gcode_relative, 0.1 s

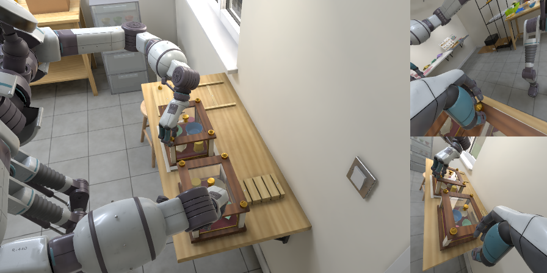R 626 -560 236, 0 -1 -100, 71 71 0, 27, tips 21 34 153, 34 82 154, 8 81 154. L 581 -117 169, 1 0 -100, 61 79 0, 28, tips 21 -33 153, 34 -82 154, 9 -82 155. Base. Camera 474 -1040 1067, 19 69 -70, 97 -25 1

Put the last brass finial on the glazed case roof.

T1 G91 G1 X0.0 Y0.0 Z0.0 A0.0 B0.0 C0.0 S26.9
T2 G91 G1 X0.0 Y-0.1 Z6.0 A0.0 B0.0 C0.0 S28.7
T2 M100 (thumb) 0.0 1.1 0.0
T2 M100 (index) 0.0 -1.5 0.0
T2 M100 (middle) 0.0 -1.6 0.0
